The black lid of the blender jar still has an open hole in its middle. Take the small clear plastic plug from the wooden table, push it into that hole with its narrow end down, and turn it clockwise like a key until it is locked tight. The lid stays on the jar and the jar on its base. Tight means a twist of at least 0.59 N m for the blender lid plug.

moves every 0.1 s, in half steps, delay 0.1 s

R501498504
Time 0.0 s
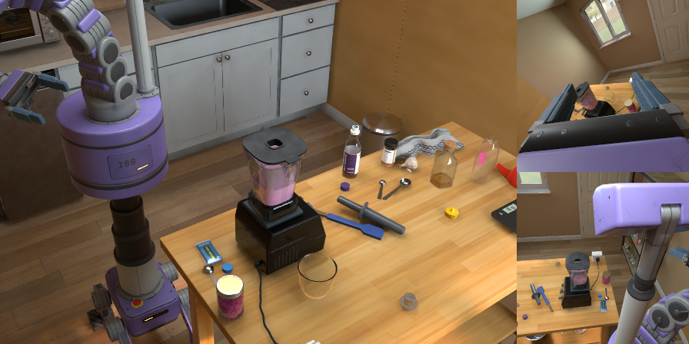C536 R382656537593507463463535414094e319621611

B501499502
B502496508
B504491517
R500498500 B507487525
B510483533
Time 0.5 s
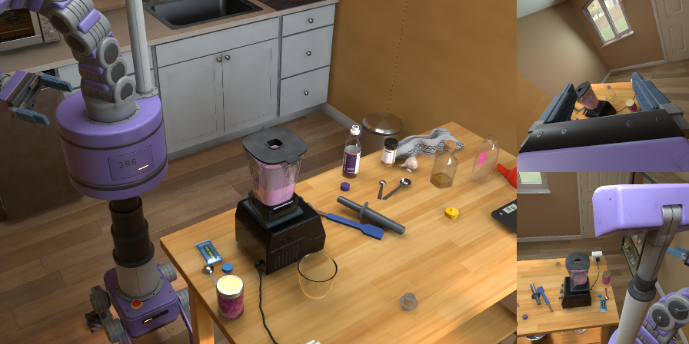C536 R385656536594508466466535413094e319622607

B512479541
B514475549
B516472555
B518469561
B520467567
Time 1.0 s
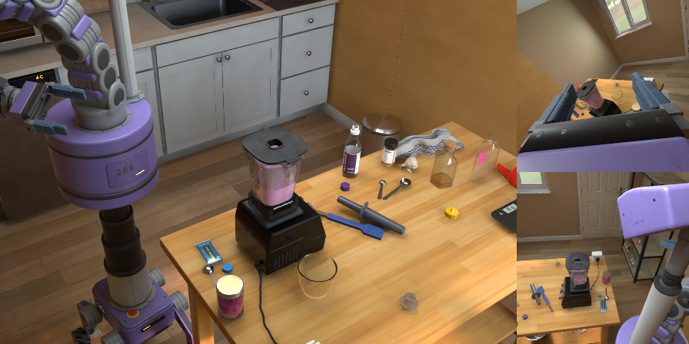C536 R399656525598508483482535408094e321622586

B522465572
B523462575
B524460578
B525460581
B526459583
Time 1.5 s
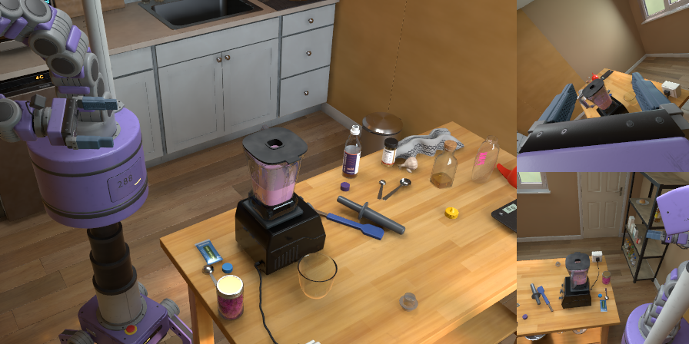C536 R424656514599508511508535407094e332621552

B526459584
B525459583
B525459582
B525460580
B524462577
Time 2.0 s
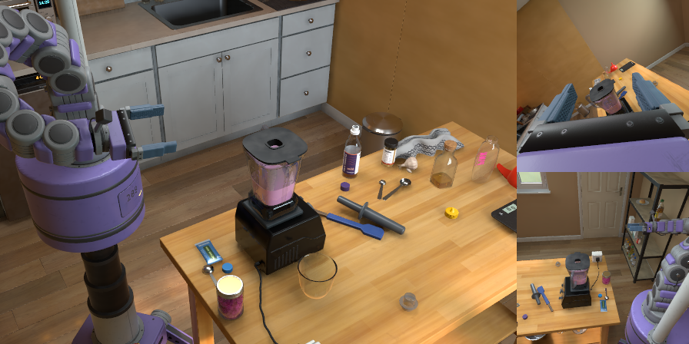C536 R455656511591507541536535414094e356621519

B522464573
B520466569
B519468563
B517471557
B515474551
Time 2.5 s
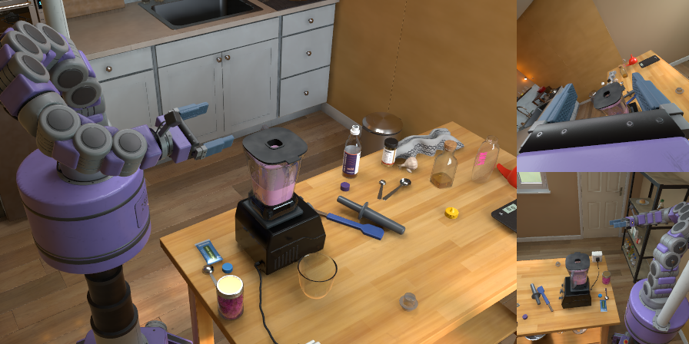C536 R480656516577507563557535426094e383621498

B513477545
B511481537
B508486529
B506490520
B503494512
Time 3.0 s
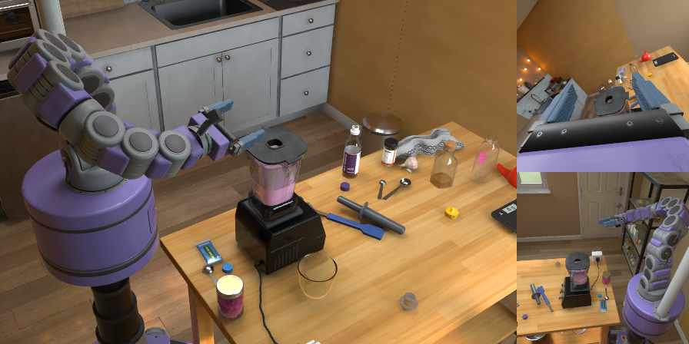C536 R494656521567507574567535435094e402621489

hold
B500499501
B501499502
B501498504
B501497505
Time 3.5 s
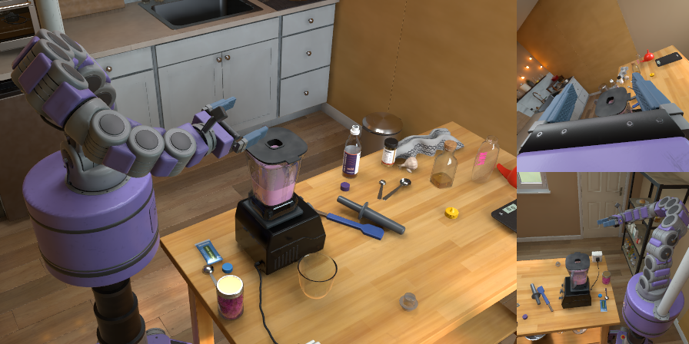C536 R495656523566508575569535436094e405621488

B502496507
B502495509
B503495510
B503495511
B503494512
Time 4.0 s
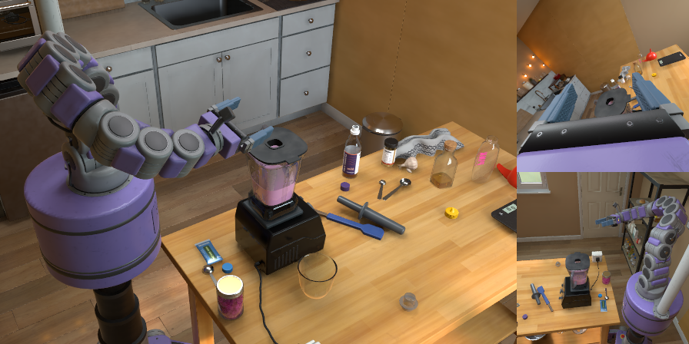C536 R498656523564507577570535438094e409622486

B504493513
B504493514
B504492515
B504492516
B505491517
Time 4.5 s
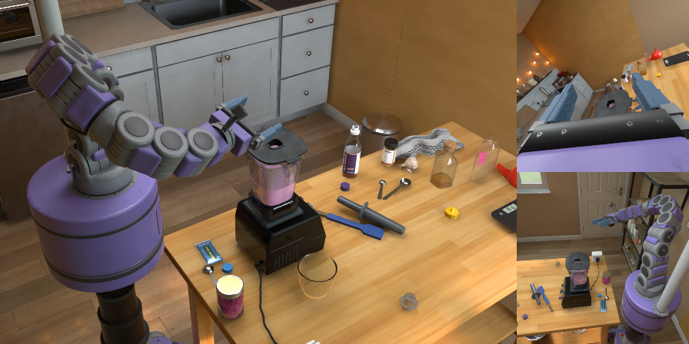C536 R502656526559508580574535442094e415622484

B505491517
B505491517
B505491518
B505491518
B505491518
